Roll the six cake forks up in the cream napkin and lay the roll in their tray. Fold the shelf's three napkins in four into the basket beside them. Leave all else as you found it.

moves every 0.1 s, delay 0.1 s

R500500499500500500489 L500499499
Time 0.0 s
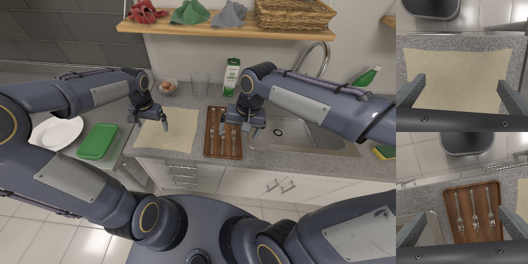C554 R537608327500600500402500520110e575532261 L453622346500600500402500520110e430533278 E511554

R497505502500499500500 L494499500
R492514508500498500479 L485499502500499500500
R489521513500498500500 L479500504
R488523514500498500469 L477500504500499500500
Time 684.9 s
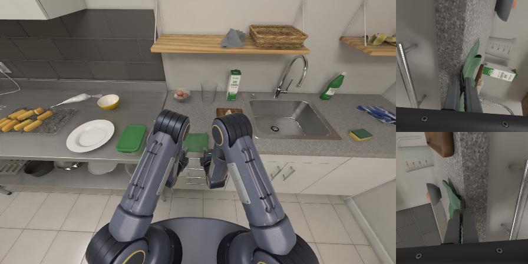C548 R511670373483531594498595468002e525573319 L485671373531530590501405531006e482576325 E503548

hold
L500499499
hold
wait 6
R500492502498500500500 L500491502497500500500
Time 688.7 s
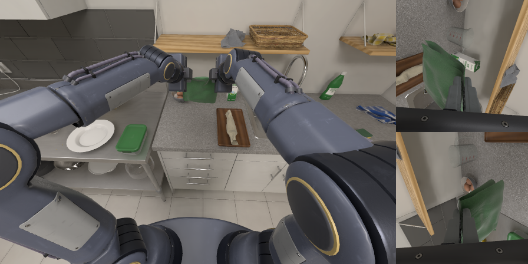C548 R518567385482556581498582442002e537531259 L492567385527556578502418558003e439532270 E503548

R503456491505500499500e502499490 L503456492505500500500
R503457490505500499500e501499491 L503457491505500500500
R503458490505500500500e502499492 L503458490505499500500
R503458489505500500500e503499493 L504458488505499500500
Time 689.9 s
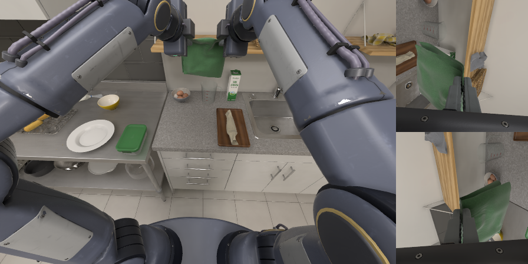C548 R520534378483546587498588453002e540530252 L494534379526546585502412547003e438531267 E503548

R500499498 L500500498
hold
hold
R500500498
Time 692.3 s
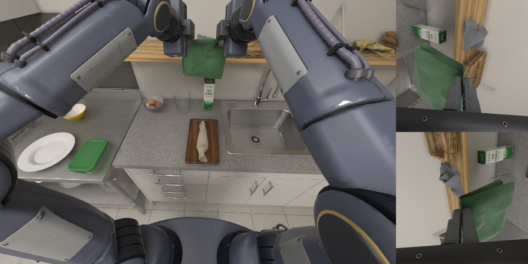C548 R520535378483546587498588453002e539530252 L494534379526546585502412547003e437531266 E503548

B520470500
B514479500
B508489500
B505493500
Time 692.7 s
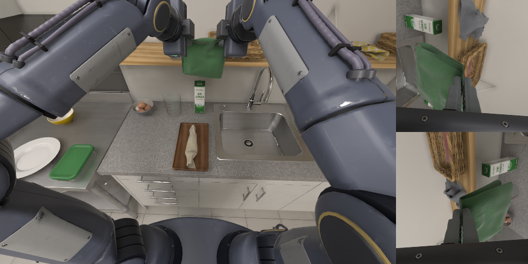C548 R520535377482546587498588453002e539530251 L494534378526546585502412547003e436531266 E503548

B509487500
B517475500
B525463500
B530456500
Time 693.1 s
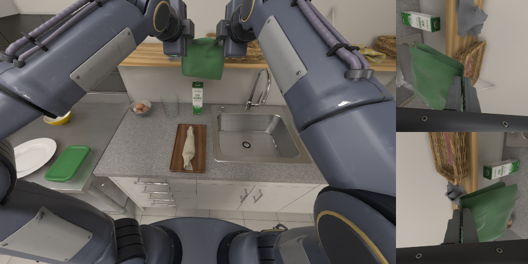C548 R520534378483546587499589454002e541530253 L494534379527545585501411546003e440531268 E503548

B533452500
B532453501
B529458501
B522468500
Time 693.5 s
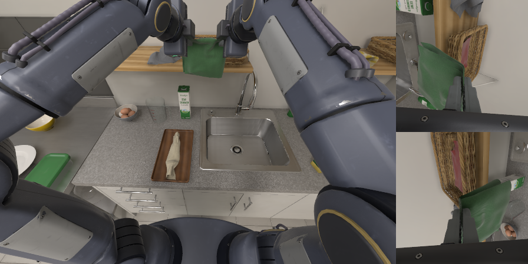C548 R520535378483546587498588453002e539530252 L494534379526546585502412547003e437531266 E503548

B514480499
B505492500
hold
hold
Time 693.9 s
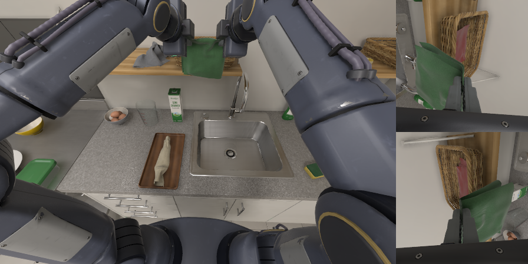C548 R519535377482546587498588453002e538530251 L494534378526546585502412547003e436531265 E503548

hold
hold
hold
hold
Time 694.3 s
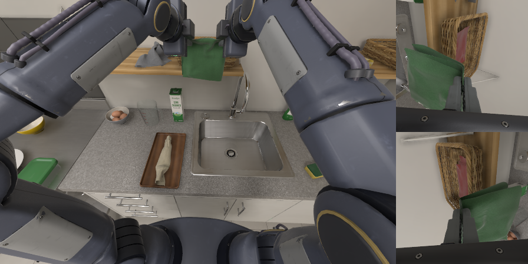C548 R520535378483546587498588453002e539530252 L494535379526546585502412547003e438531267 E503548

hold
hold
hold
hold
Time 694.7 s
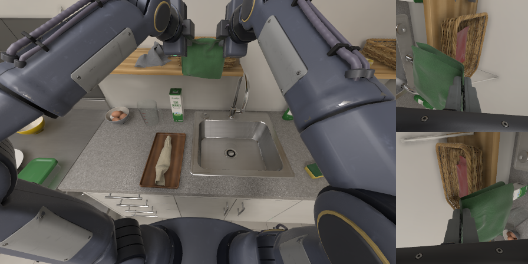C548 R520535378483546587498588453002e540530252 L494534379526546585502412547003e438531267 E503548

hold
hold
hold
hold
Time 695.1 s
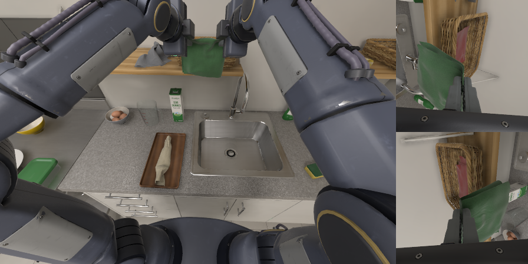C548 R520535378483546587498588453002e540530252 L494534379526546585502412547003e438531267 E503548

hold
hold
hold
hold
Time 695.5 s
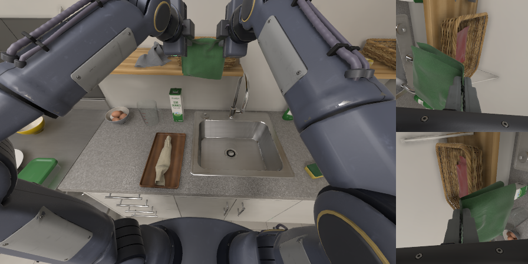C548 R520535378483546587498588453002e540530252 L494534379526546585502412547003e438531267 E503548

hold
hold
hold
hold
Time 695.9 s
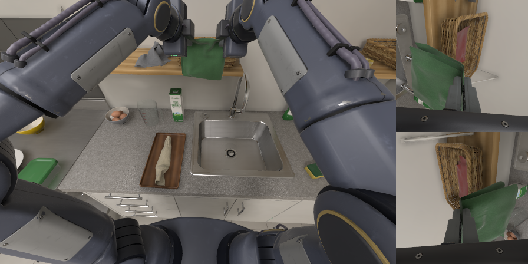C548 R520535378483546587498588453002e540530252 L494534379526546585502412547003e438531267 E503548

hold
hold
hold
hold
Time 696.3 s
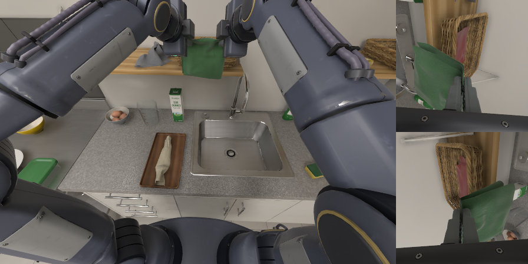C548 R520535378483546587498588453002e540530252 L494534379526546585502412547003e438531267 E503548

hold
R500483511501500500500 L499483511501499500500
R499468523502500500500 L499468523502499501500
R499467531502500500500 L499468531502499501500
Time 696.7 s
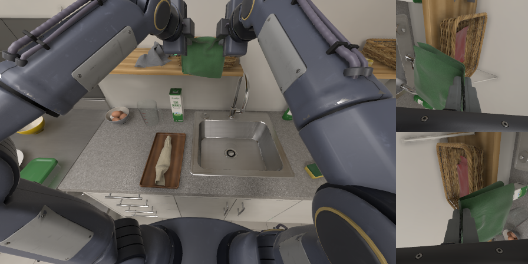C548 R520532380483545587498589454002e539531255 L494532381526545586501411546003e439531269 E503548

R499474532504500500500 L499475532503499501500
R500482530507500500500 L500482531507499500500
R501486530509499500500 L501486530510500499500
R501489531511499500500 L501489531511500499500
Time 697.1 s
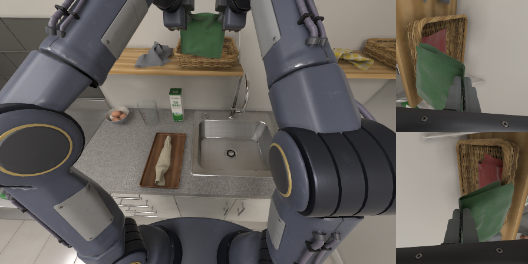C548 R519521393483541590498591458002e535534271 L494521394524541588502409542003e449533279 E503548

R502492533511500500500 L501492533511500500500
R502494534511500500500 L502494534511500500500
R502495536511500500500e496515532 L502495536511500499500
R502500538510500500500e495518536 L502501539509500499500
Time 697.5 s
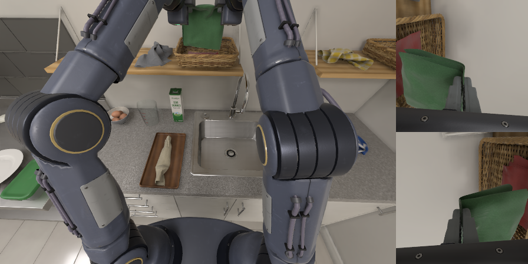C548 R520518408483527595499596472002e535538282 L494518409525527593501404528003e453536289 E503548

R501507541508500500500e500522539 L502507541508500500500
R502513542508500500500 L502512542508500500500
R503516541508500500500 L502515541508500499500
R502515536508500500500 L502515537508500499500
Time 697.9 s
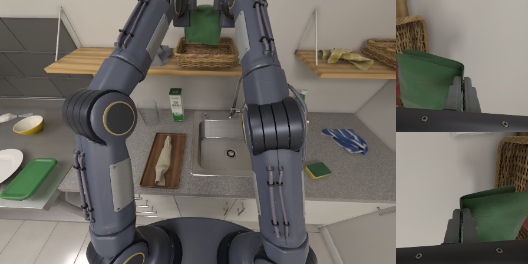C548 R520521425483516597499599484002e535546298 L495521426525516596501401516003e458544302 E503548

R501512531508500500500 L501513531508500500500
R501510527508500499500 L501511526508500500500
R501510523508500499500 L501510523508500500500
R501507513505500500500 L501506513
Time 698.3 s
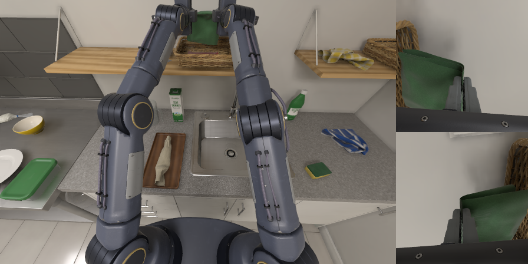C548 R521527440483505598500600495002e537558312 L496527441525505597500400505003e461554314 E503548

R500502503 L500502503
hold
hold
hold
